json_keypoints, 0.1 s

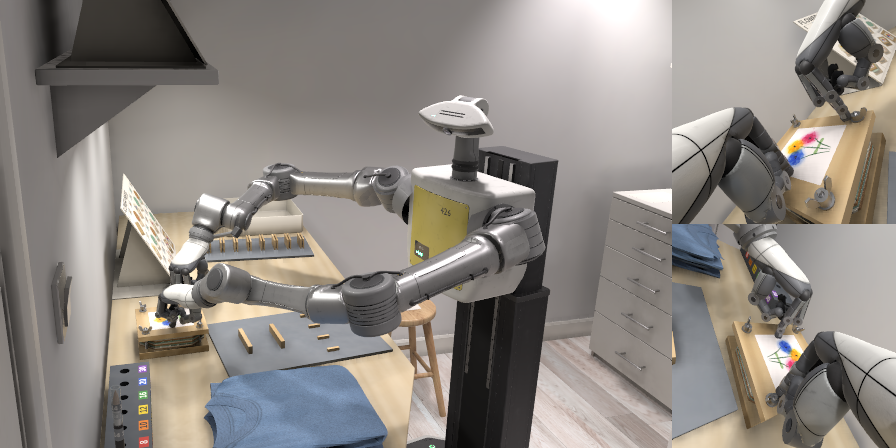R 655 -295 79, 0 1 -100, 85 53 1, 0, tips 23 48 87, 17 63 137, 7 47 80, -11 43 71. L 730 -189 69, 14 -34 -93, -57 74 -36, 0, tips 22 -47 87, 18 -56 136, 7 -47 81, -11 -44 71. Base. Camera 1099 1232 772, -47 -83 -30, -87 48 2
{"right": {"points": [655.2, -296.3, 199.4, 647.0, -300.7, 79.3, 664.0, -290.1, 79.4], "thumb": [22.5, 47.6, 86.6], "index": [17.4, 63.2, 137.4], "middle": [6.9, 47.3, 80.3], "ring": [-10.9, 43.5, 71.4]}, "left": {"points": [713.3, -147.9, 180.5, 724.1, -181.3, 65.3, 735.5, -196.1, 72.5], "thumb": [22.5, -47.5, 86.7], "index": [17.8, -56.4, 135.8], "middle": [6.5, -46.6, 80.8], "ring": [-10.9, -43.7, 71.2]}, "base": [0.0, 0.0, 0.000]}

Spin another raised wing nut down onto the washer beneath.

{"right": {"points": [662.6, -304.3, 207.5, 653.5, -309.5, 87.5, 670.6, -299.0, 87.5], "thumb": [22.8, 47.7, 86.7], "index": [18.4, 51.2, 134.4], "middle": [6.9, 47.2, 80.8], "ring": [-10.2, 43.4, 71.3]}, "left": {"points": [717.6, -150.3, 162.5, 726.9, -180.8, 46.4, 738.5, -195.7, 53.0], "thumb": [22.7, -47.5, 87.2], "index": [15.8, -64.4, 136.8], "middle": [6.2, -47.0, 80.9], "ring": [-10.9, -43.7, 71.1]}, "base": [-0.1, 0.0, 0.000]}
